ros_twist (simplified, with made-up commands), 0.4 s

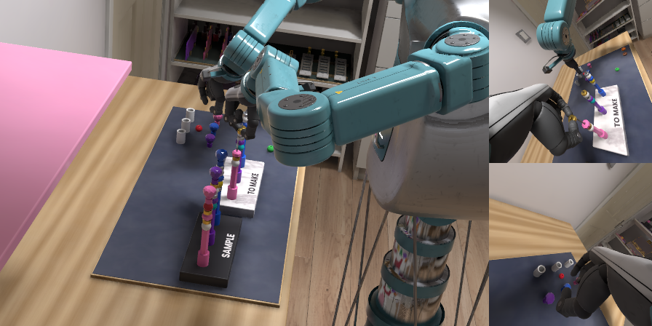R 514 -219 105, 2 -3 -100, 54 -84 3, 16, tips 17 25 107, 17 69 108, 6 43 74. L 418 41 185, 2 -3 -100, -64 77 -3, 3, tips 18 -33 106, 18 -57 108, 7 -44 64. Base. Camera 305 1497 939, 6 -87 -49, -99 -12 10

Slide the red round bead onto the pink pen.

right_twist: {linear: {x: 0.049, y: -0.132, z: -0.112}, angular: {x: -0.01, y: 0.00, z: -0.71}}
right_gripper: {position: 0.016}
right_thumb: {thumb_x: 0.000, thumb_y: 0.000, thumb_z: 0.000}
right_index: {index_x: 0.000, index_y: 0.000, index_z: 0.000}
right_middle: {middle_x: 0.000, middle_y: 0.000, middle_z: 0.000}
left_twist: {linear: {x: 0.009, y: -0.009, z: -0.008}, angular: {x: -0.01, y: 0.00, z: 0.01}}
left_gripper: {position: 0.000}
left_thumb: {thumb_x: 0.000, thumb_y: 0.000, thumb_z: 0.000}
left_index: {index_x: 0.000, index_y: 0.000, index_z: 0.000}
left_middle: {middle_x: 0.000, middle_y: 0.000, middle_z: 0.000}
cmd_vel: {linear: {x: 0.000, y: 0.000}, angular: {z: 0.000}}
